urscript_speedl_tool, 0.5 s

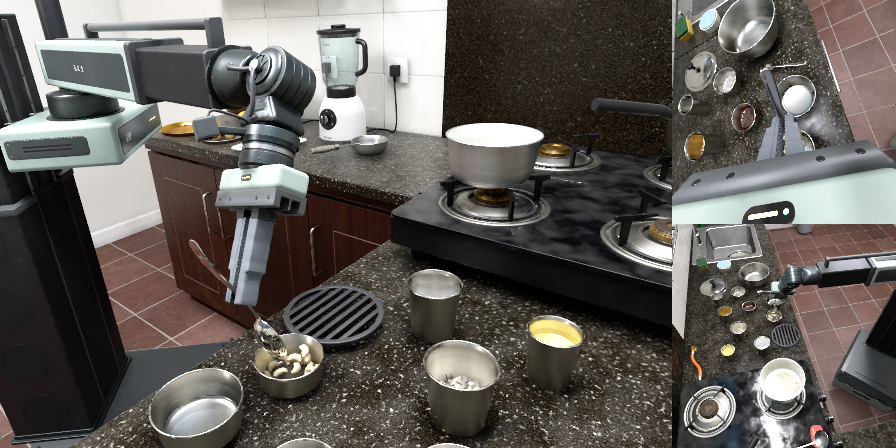R -120 289 459, -20 82 -53, -74 23 63, 6. Camera 429, -2 41 91, 100 5 0

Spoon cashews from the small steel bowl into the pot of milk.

speedl(in_tool([-0.005, 0.002, 0.009, 0.00, 0.00, 0.00]), a=5)
rq_move(255)
